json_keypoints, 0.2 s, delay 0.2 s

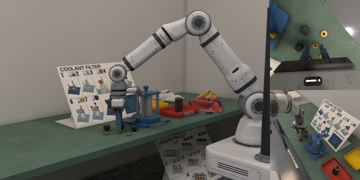R 456 388 29, -1 0 -100, -69 72 1, 35. Camera -603 1277 401, 72 -67 -16, -68 -73 -1
{"arm": {"points": [457.1, 387.6, 148.7, 475.2, 367.8, 28.5, 437.1, 407.7, 28.9]}}

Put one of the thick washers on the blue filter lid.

{"arm": {"points": [456.9, 387.8, 142.9, 474.3, 369.3, 22.7, 438.2, 407.0, 23.1]}}
